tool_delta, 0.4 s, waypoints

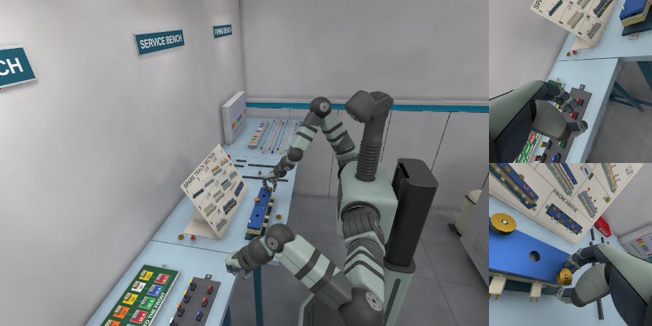R 85 759 1106, 1 100 0, -70 1 71, 30, tips 9 18 104, 21 61 105, 5 61 105, -8 33 53. L -53 691 551, 0 100 0, 76 0 -65, 24, tips 13 -21 104, 19 -57 105, 5 -57 105, -8 -34 55. Base. Camera 842, -3 48 88, 100 6 0

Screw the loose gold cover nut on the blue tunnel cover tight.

R500501500500500412499t503500501i499499500m500499500r500500503 L501500500500500500501t500500500i500500500m500500499r500500500 B500500500
